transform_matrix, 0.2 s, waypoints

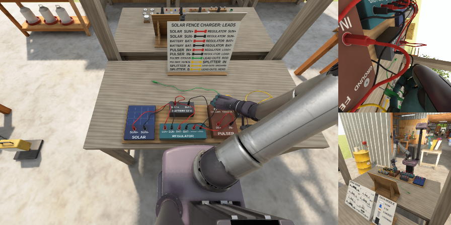R 444 -121 969, 79 0 -61, 0 100 0, 1, tips 18 34 107, 19 55 109, 6 44 63, -10 43 56, -22 42 51. Base. Head 0 62. Camera 6 152 1642, 47 0 -88, 0 -100 0
matrix: -0.613 -0.002 0.790 0.444 -0.002 1.000 0.001 -0.121 -0.790 -0.001 -0.613 0.969; gripper: 0.001; thumb: 0.018 0.034 0.107; index: 0.019 0.055 0.109; middle: 0.006 0.044 0.063; ring: -0.010 0.043 0.056; little: -0.022 0.042 0.051
base: 0.000 0.000 0.000
head: -0.001 1.081

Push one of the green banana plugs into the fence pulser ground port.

matrix: -0.613 -0.002 0.790 0.450 -0.003 1.000 0.000 -0.116 -0.790 -0.002 -0.613 0.945; gripper: 0.000; thumb: 0.020 0.056 0.093; index: 0.026 0.031 0.086; little: -0.021 0.042 0.051
head: 0.002 1.077
